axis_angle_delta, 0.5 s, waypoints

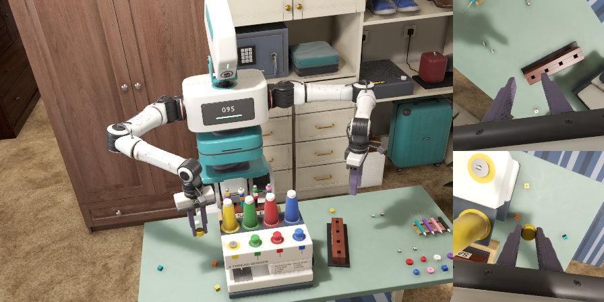R 497 -165 217, 0 0 -100, 17 -99 0, 28. L 400 427 232, 0 0 -100, 82 -58 0, 50. Base. Camera 1663 -105 1270, -84 5 -54, 11 99 -9

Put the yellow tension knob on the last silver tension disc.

right position: 6.6 9.0 4.3; rotation: 0.08 -0.08 0.99 3.8; gripper: 1.8
left position: 0.0 0.0 -0.1; rotation: -0.79 -0.61 0.00 0.2
